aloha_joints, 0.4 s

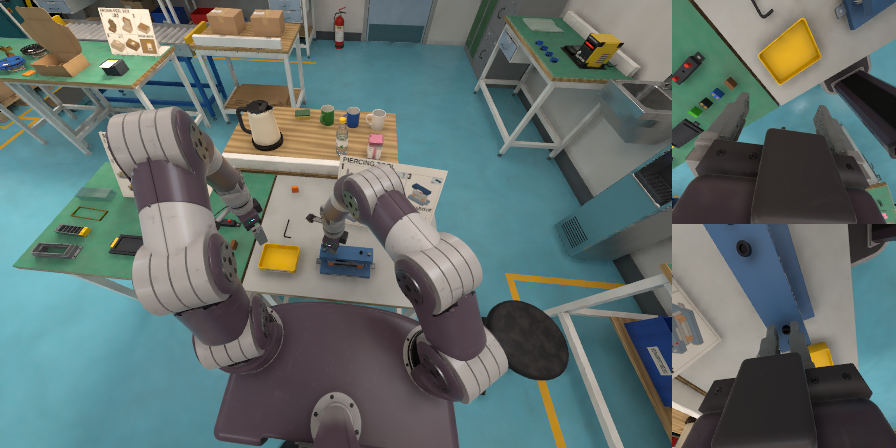R joints -36 45 31 79 -1 25 139, 405 56 138, 0 -1 -100, -98 22 0, 19. L joints 21 17 30 105 0 28 -66, 380 311 262, -1 -1 -100, -70 -71 1, 94. Torso joints 853. Base. Camera 12 9 916, 54 5 -84, 10 -99 0
[0.366, 0.298, 0.528, 1.835, 0.006, 0.492, -1.153, 1.00, -0.620, 0.791, 0.535, 1.381, -0.015, 0.435, 2.427, 0.20, 0.853, 0.000, 0.000, 0.000]

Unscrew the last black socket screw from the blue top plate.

[0.366, 0.298, 0.528, 1.835, 0.006, 0.492, -1.153, 1.00, -0.632, 0.797, 0.532, 1.369, -0.004, 0.439, 2.793, 0.20, 0.853, 0.000, 0.000, 0.000]
